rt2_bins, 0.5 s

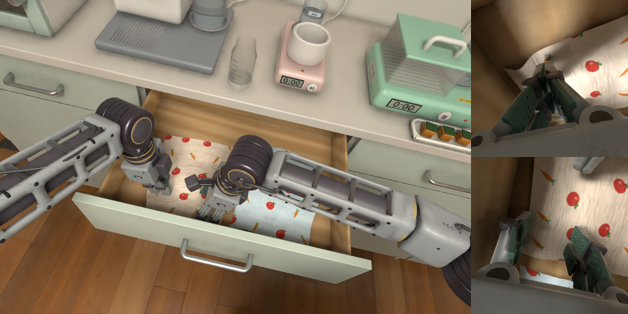R 460 339 713, 0 27 -96, 100 -1 0, 60. L 474 458 723, 0 -18 -98, 100 -1 0, 0. Camera 188 304 1354, 55 -1 -83, 18 -98 13

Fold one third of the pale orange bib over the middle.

0 128 128 120 128 128 128 119 130 129 112 128 128 126 254
